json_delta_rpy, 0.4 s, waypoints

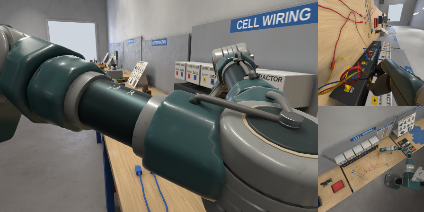R 535 -429 186, 62 -48 -62, 62 79 1, 0, tips 15 37 123, 16 60 124, 7 45 63, -10 43 55, -22 42 50. Base. Camera -126 -492 339, 87 43 -25, 45 -89 1

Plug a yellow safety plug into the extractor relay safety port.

{"arm": {"position": {"x": 34.8, "y": -50.9, "z": 19.1}, "rotation": {"roll": -0.3, "pitch": 0.2, "yaw": -6.3}, "thumb": {"thumb_x": 2.5, "thumb_y": 23.6, "thumb_z": -10.0}, "index": {"index_x": 4.1, "index_y": -24.6, "index_z": -11.0}, "middle": {"middle_x": 0.0, "middle_y": 0.1, "middle_z": 0.0}, "ring": {"ring_x": -0.2, "ring_y": -0.5, "ring_z": 0.3}, "little": {"little_x": 0.5, "little_y": -0.4, "little_z": 0.3}}}
